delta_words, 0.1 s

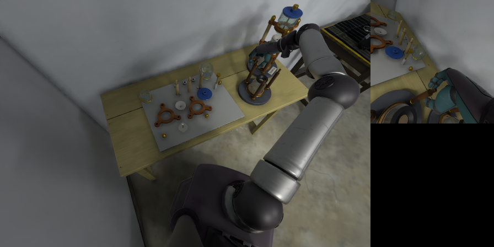R 372 584 645, -4 100 3, -81 -5 59, 26, tips 15 26 124, 23 67 125, 6 67 125, -10 42 58, -22 40 52. Camera 749, 0 89 45, 100 0 0

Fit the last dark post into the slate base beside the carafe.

R up 28 tipaway 1 tipleft 1 open 3t500499500i501501500m500502500r500497504l501499504
